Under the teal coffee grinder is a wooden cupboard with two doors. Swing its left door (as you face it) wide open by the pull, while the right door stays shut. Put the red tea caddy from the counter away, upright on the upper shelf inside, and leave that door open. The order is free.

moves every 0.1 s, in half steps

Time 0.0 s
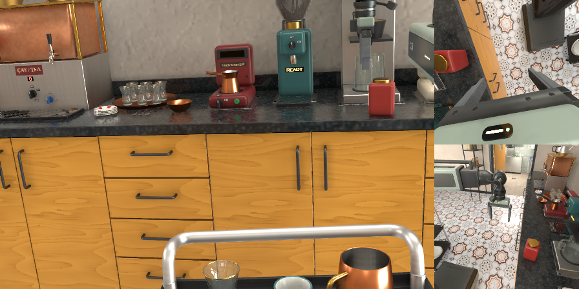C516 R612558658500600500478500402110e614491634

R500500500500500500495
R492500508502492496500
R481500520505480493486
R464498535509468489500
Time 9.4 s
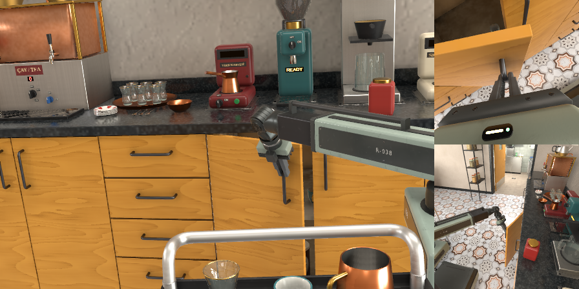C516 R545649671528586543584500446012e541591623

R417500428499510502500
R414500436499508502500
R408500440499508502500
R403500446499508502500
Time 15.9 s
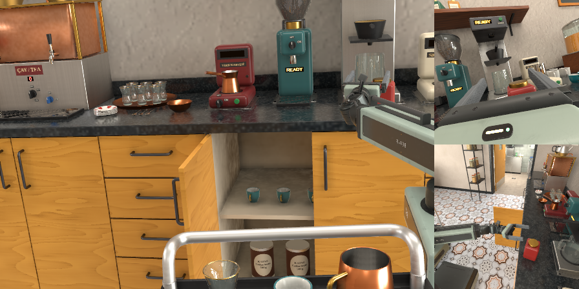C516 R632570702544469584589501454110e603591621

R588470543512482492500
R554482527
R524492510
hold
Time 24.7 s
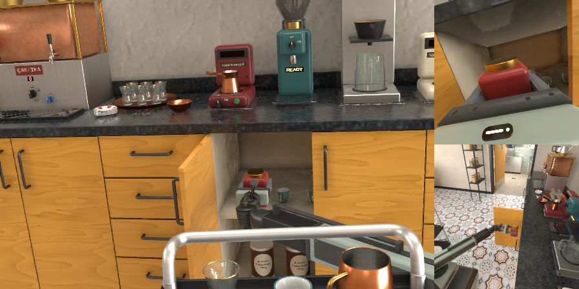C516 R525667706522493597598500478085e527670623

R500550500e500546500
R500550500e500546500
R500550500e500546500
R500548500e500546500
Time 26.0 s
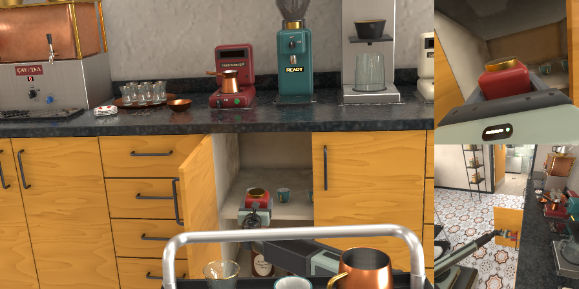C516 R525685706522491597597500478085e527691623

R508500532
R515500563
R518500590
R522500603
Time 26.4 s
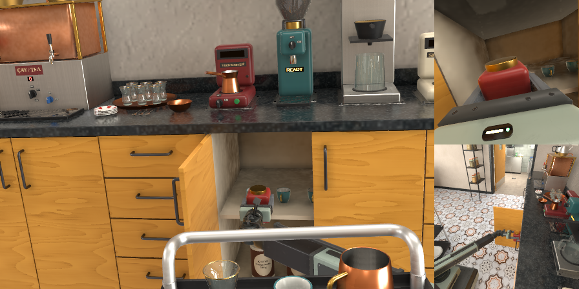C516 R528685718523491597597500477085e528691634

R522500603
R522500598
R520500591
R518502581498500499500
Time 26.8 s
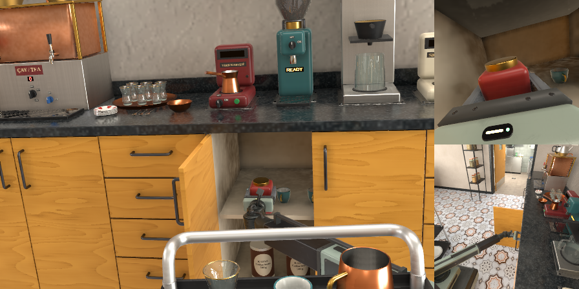C516 R533685739523492597597500477085e531691653

R515506567
R512510553497500501500
R509516536495498502500
R505520524490498502500
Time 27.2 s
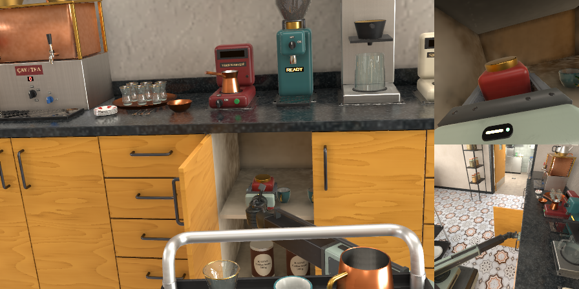C516 R535688750522494597597500478085e533692664

R502520510490500502500
R500518504490500502500
R500512500
hold
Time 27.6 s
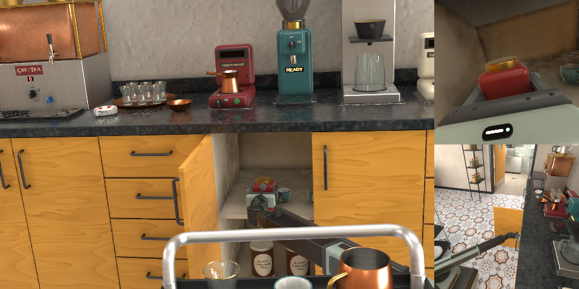C516 R536691752522500598598500478085e533691666

hold
hold
R500502500500500500525
hold
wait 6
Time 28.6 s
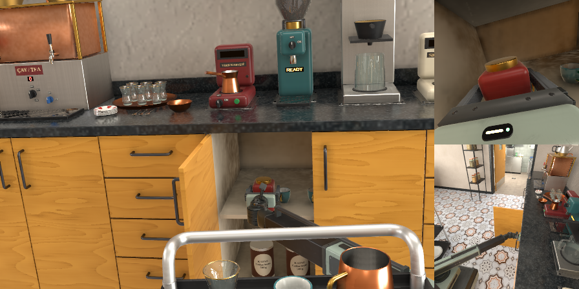C516 R536691752522500598598500478103e533691665

hold
hold
R497500486
R492500462
R485500437
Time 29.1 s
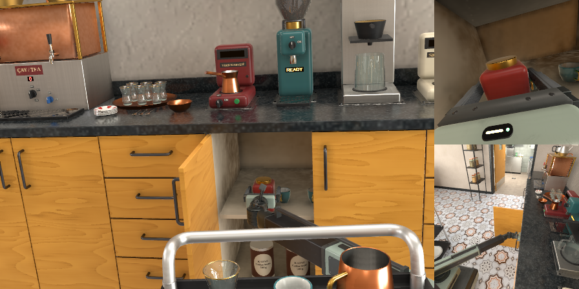C516 R535691748522500598598500478110e533691662

R482500419
R479500411
R480500407
R479500406
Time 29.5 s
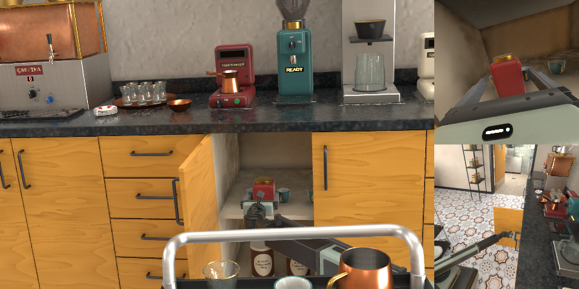C516 R531691731522500598598500478110e530691645

R480500407
R481500416
R484500430
R489500450
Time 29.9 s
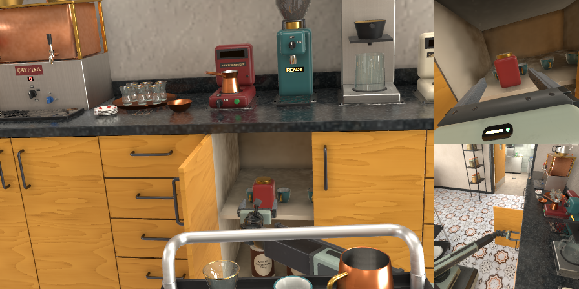C516 R527691715522500598598500478110e528691629

R495500476
hold
hold
hold
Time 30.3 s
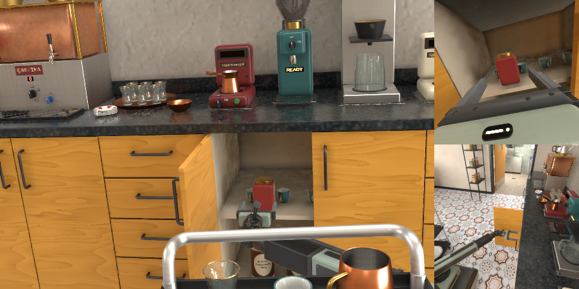C516 R526691710522500598598500478110e527691626

hold
hold
hold
hold
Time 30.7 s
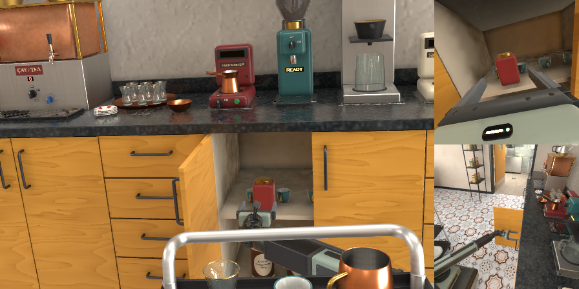C516 R526691710522500598598500478110e527691626

hold
hold
hold
hold
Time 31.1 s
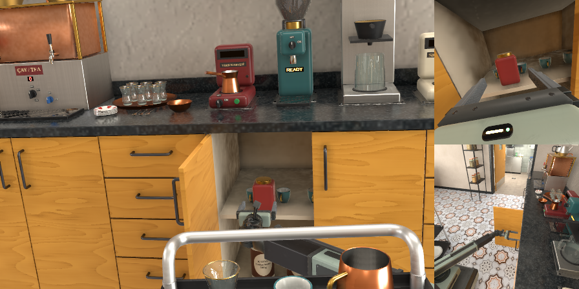C516 R526691710522500598598500478110e527691626

done
